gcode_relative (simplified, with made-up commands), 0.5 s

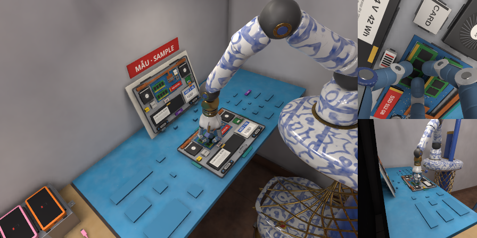R 426 254 28, 0 1 -100, 100 -1 0, 14, tips 0 -15 146, 13 8 146, -13 8 146. Base. Camera 4 794 775, 56 -49 -67, -74 -67 -12

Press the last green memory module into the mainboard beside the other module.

G91 G1 X-0.2 Y0.1 Z-6.4 A0.0 B0.0 C0.0 S1.8
M100 (thumb) 0.0 5.3 -2.6
M100 (index) -6.3 -4.1 -3.3
M100 (middle) 6.4 -4.5 -3.3
